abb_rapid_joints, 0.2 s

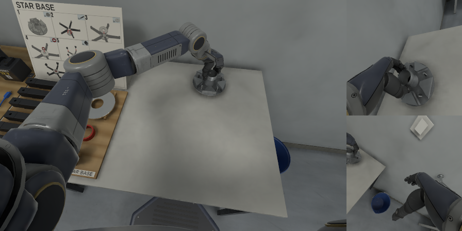R joints 76 86 -45 91 78 -98 8, 463 -428 314, 0 0 -100, 100 0 0, 96, tips 15 -12 123, 21 106 124, 4 106 125, -13 107 122, -28 104 102. L joints 5 77 -82 51 74 -50 2, 640 -61 56, 0 0 -100, -72 70 0, 37, tips 14 -20 124, 24 -74 126, 5 -70 124, -10 -42 57, -22 -41 52. Torso joints 505. Base. Head 9 58. Camera 103 9 571, 52 8 -85, 16 -99 0
T_ROB_R: MoveAbsJ [75.5,86.3,-45.4,90.5,78.1,-97.9,8.1], vmax, fine, tool0;
T_ROB_R: g_MoveTo 96.0;
T_ROB_R: Set_thumb [14.9,-12.0,123.1];
T_ROB_R: Set_index [21.1,105.6,124.2];
T_ROB_R: Set_middle [4.0,106.3,125.3];
T_ROB_R: Set_ring [-12.5,106.7,121.6];
T_ROB_R: Set_little [-28.1,104.4,102.2];
T_ROB_L: MoveAbsJ [5.2,76.7,-82.4,51.2,73.7,-50.4,1.6], vmax, fine, tool0;
T_ROB_L: g_MoveTo 36.8;
T_ROB_L: Set_thumb [14.3,-20.4,124.2];
T_ROB_L: Set_index [23.7,-74.1,125.5];
T_ROB_L: Set_middle [5.4,-70.2,124.4];
T_ROB_L: Set_ring [-10.0,-41.5,57.0];
T_ROB_L: Set_little [-21.6,-41.1,51.8];
Set_torso [504.9];
Set_base [0.0,0.0,0.0];
Set_head [9.0,58.0];

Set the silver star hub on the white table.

T_ROB_R: MoveAbsJ [75.6,86.3,-45.4,90.6,78.1,-97.9,8.1], vmax, fine, tool0;
T_ROB_L: MoveAbsJ [10.3,77.7,-85.9,62.7,68.5,-51.8,14.3], vmax, fine, tool0;
T_ROB_L: g_MoveTo 21.8;
T_ROB_L: Set_thumb [19.1,-59.5,109.0];
T_ROB_L: Set_index [21.4,-51.0,119.1];
T_ROB_L: Set_middle [5.5,-53.5,118.1];
T_ROB_L: Set_ring [-10.1,-41.7,56.8];
T_ROB_L: Set_little [-21.3,-41.1,51.8];
